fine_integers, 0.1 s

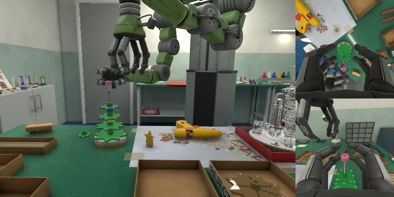R 599 -4 229, 67 75 -1, 75 -67 0, 15, tips 18 -16 147, 18 15 146, -18 17 147, -18 -17 147. L 591 102 257, 0 -1 -100, 99 12 0, 45, tips 19 31 147, 18 -31 146, -18 -31 147, -18 31 146. Base. Camera 936 532 270, -69 -70 -18, -72 70 1
59932,-439,22891,-17305,-7778,-17200,1503,1836,-1589,14659,1842,1514,14639,-1842,1695,14691,-1842,-1676,14672,59089,10221,25741,20808,23468,-51,4543,1855,3083,14664,1842,-3060,14638,-1842,-3062,14657,-1842,3097,14650,0,0,0

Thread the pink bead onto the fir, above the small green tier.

59972,-378,22133,-17306,-7776,-17197,1509,1836,-1543,14688,1842,1450,14565,-1842,-203,13894,-1842,207,13897,59091,10215,25739,20809,23469,-57,4608,1855,3072,14661,1842,-3138,14630,-1842,-3073,14651,-1842,3080,14643,-6,4,0
